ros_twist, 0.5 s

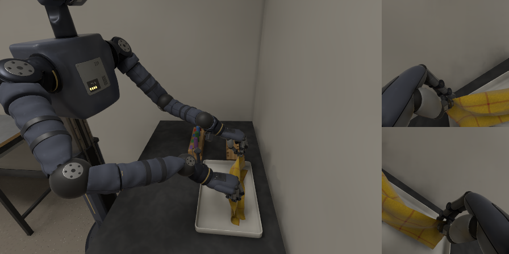R 667 -94 105, 29 5 -96, 94 18 29, 0, tips 18 42 123, 26 54 126, 7 51 124, -10 43 56, -22 41 51. L 666 131 130, 29 5 -96, -94 -18 -29, 0, tips 16 -37 124, 25 -46 124, 7 -46 124, -11 -43 56, -22 -41 51. Camera 714 -588 685, -31 81 -50, 95 32 -7

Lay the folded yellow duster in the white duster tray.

right_twist: {linear: {x: -0.041, y: -0.006, z: -0.030}, angular: {x: 0.00, y: 0.00, z: 0.00}}
right_gripper: {position: 0.000}
right_thumb: {thumb_x: 0.000, thumb_y: 0.000, thumb_z: 0.000}
right_index: {index_x: 0.000, index_y: 0.000, index_z: 0.000}
right_middle: {middle_x: 0.000, middle_y: 0.000, middle_z: 0.000}
right_ring: {ring_x: 0.000, ring_y: 0.000, ring_z: 0.000}
right_little: {little_x: 0.000, little_y: 0.000, little_z: 0.000}
left_twist: {linear: {x: -0.021, y: -0.005, z: -0.052}, angular: {x: 0.00, y: 0.00, z: 0.00}}
left_gripper: {position: 0.000}
left_thumb: {thumb_x: 0.000, thumb_y: 0.000, thumb_z: 0.000}
left_index: {index_x: 0.000, index_y: 0.000, index_z: 0.000}
left_middle: {middle_x: 0.000, middle_y: 0.000, middle_z: 0.000}
left_ring: {ring_x: 0.000, ring_y: 0.000, ring_z: 0.000}
left_little: {little_x: 0.000, little_y: 0.000, little_z: 0.000}
